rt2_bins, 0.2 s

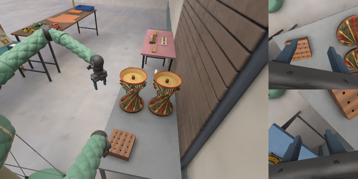R 658 -144 992, 0 0 -100, 86 51 0, 56. L 711 304 1178, 1 0 -100, 85 53 1, 70. Base. Camera 692 -539 1868, 24 71 -66, 96 -28 5

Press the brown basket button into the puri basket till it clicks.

0 128 128 128 128 128 128 126 104 115 127 128 127 136 93 128 128 128
